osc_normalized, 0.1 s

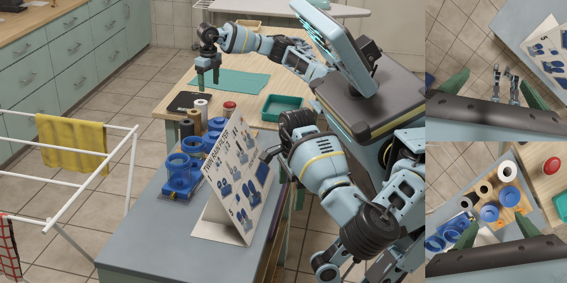R 441 -571 1060, 0 2 -100, -77 -64 -1, 79. L 383 199 1082, 0 0 -100, 0 -100 0, 110. Base. Camera 802 1201 1876, -18 -84 -51, -98 21 -1

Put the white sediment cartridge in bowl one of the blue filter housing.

[0.015, -0.104, -0.099, 0.000, 0.001, -0.078, -0.41, 0.000, 0.000, 0.000, 0.000, 0.000, 0.000, -1.00, 0.000, 0.000, 0.000]
